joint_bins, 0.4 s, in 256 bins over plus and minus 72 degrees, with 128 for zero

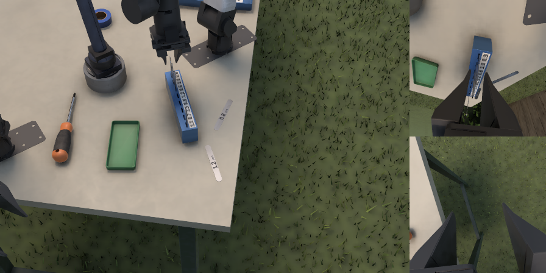R joints -34 -8 124 58 61 108, 346 -349 115, 36 35 -87, 65 -76 -4, 75. L joints 75 -22 126 66 104 54, 117 119 99, 28 -9 -96, 34 94 1, 22. Camera 898 -306 970, -50 34 -80, 55 83 0

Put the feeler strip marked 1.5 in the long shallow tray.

128 128 128 128 128 128 255 136 123 132 121 146 133 75
